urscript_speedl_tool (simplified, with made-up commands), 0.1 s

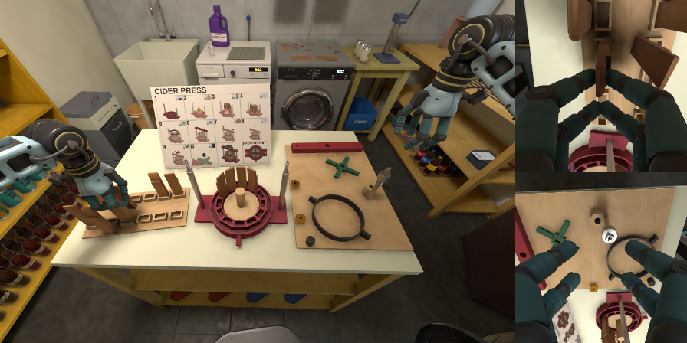R 397 322 412, -1 100 -1, -4 -1 -100, 45, tips 19 -30 131, 19 30 131, -19 30 131, -19 -30 131. L -388 465 308, 0 100 0, -13 0 99, 2, tips 19 9 131, 19 -10 131, -19 -5 130, -19 5 130. Base. Head -6 48. Camera 1426, 0 74 67, 100 0 0

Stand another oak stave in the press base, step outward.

right: speedl(in_tool([0.000, 0.000, 0.000, 0.00, 0.00, 0.00]), a=5)
right: rq_move(153)
right: set_thumb([0.000, 0.000, 0.000])
right: set_index([0.000, 0.000, 0.000])
right: set_middle([0.000, 0.000, 0.000])
right: set_ring([0.000, 0.000, 0.000])
left: speedl(in_tool([-0.028, -0.015, -0.112, 0.02, 0.01, 0.09]), a=5)
left: rq_move(255)
left: set_thumb([0.000, 0.000, 0.000])
left: set_index([0.000, 0.000, 0.000])
left: set_middle([0.000, 0.000, 0.000])
left: set_ring([0.000, 0.000, 0.000])
set_base([0.000, 0.000, 0.00])
set_head([0.00, 0.00])
